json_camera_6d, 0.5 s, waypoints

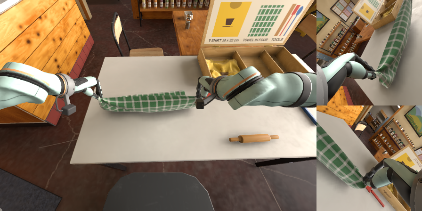R 152 -39 446, 0 45 89, -11 -89 45, 0, tips 11 33 104, 17 36 103, 4 41 107. L -221 -36 444, 0 45 89, -47 79 -40, 0, tips 13 -33 106, 18 -42 105, 3 -39 106. Base. Head 0 46. Camera 1282, 0 -53 -85
{"right": {"position": [0.152, -0.039, 0.446], "rotation": [-0.994, 0.100, -0.050, -0.112, -0.887, 0.448], "gripper": 0.000, "thumb": [0.011, 0.033, 0.104], "index": [0.017, 0.036, 0.103], "middle": [0.004, 0.041, 0.107]}, "left": {"position": [-0.221, -0.036, 0.444], "rotation": [0.885, 0.415, -0.212, -0.466, 0.792, -0.396], "gripper": 0.000, "thumb": [0.013, -0.033, 0.106], "index": [0.018, -0.042, 0.105], "middle": [0.003, -0.039, 0.106]}, "base": [0.000, 0.000, 0.000], "head": [-0.001, 0.800]}

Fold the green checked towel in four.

{"right": {"position": [0.153, 0.004, 0.457], "rotation": [-0.994, 0.095, -0.059, -0.111, -0.843, 0.526], "gripper": 0.000, "thumb": [0.014, 0.047, 0.099], "index": [0.016, 0.031, 0.101], "middle": [0.004, 0.034, 0.103]}, "left": {"position": [-0.221, 0.008, 0.454], "rotation": [0.886, 0.390, -0.251, -0.464, 0.752, -0.469], "gripper": 0.000, "thumb": [0.014, -0.053, 0.099], "index": [0.017, -0.030, 0.101], "middle": [0.004, -0.033, 0.103]}, "base": [0.000, 0.000, 0.000], "head": [-0.001, 0.800]}
